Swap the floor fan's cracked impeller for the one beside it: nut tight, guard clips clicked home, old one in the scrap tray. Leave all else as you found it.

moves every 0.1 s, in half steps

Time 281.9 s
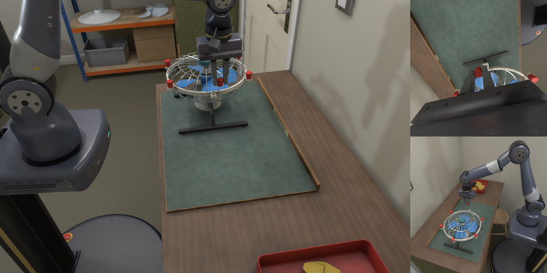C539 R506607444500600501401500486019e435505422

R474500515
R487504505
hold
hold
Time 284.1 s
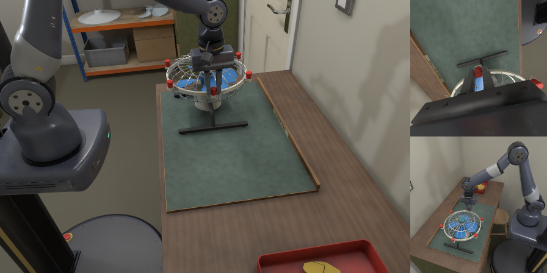C539 R503617446501600501401501486019e437507424

R497492499
hold
hold
R499492498500500500513
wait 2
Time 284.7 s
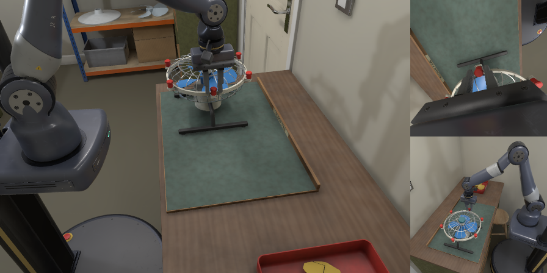C539 R503616446501600501401501486031e437506423

hold
R497494499
R497480499
R494458497500500500538
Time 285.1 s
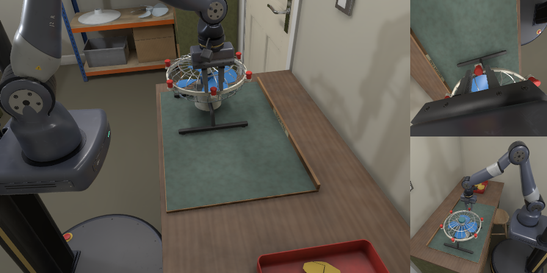C539 R503614446501600501401501486032e436506423

R486434496
R467426493
R441432489
R424442487
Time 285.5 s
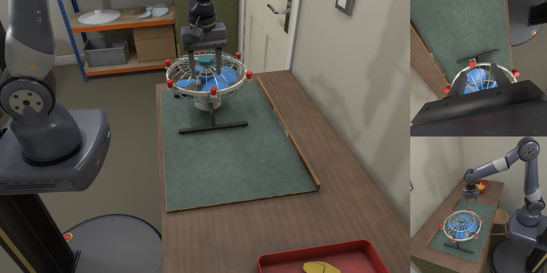C539 R496599445501600501401501486063e424500420

R419444486
R424450487
R432456490499500503500
R449468492
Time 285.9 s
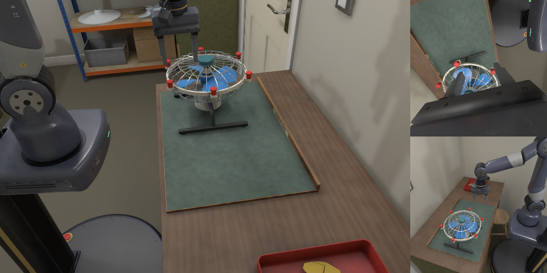C539 R480589443501600500401501486070e407496414

R467478493
R484490495
R495496498
hold
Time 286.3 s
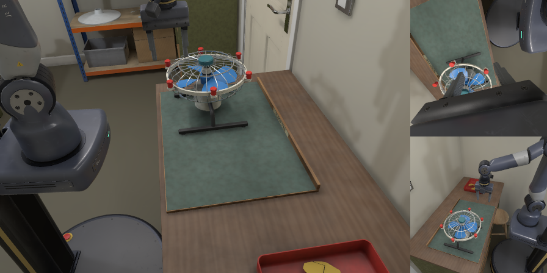C539 R475586442500600500401500486070e402495412

hold
hold
hold
R501500497
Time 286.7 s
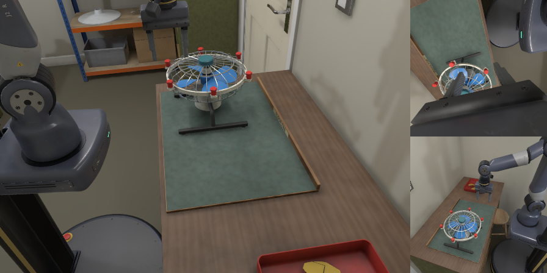C539 R475586442500600500401500486070e402495412

hold
hold
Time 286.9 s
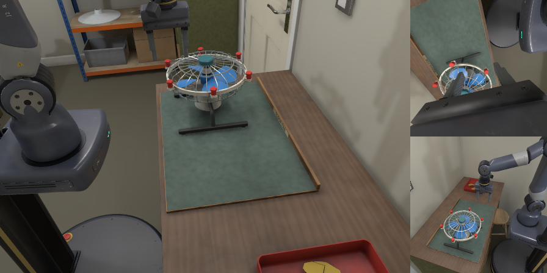C539 R475586442500600500401500486070e402495412

hold
hold
hold
hold
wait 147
done
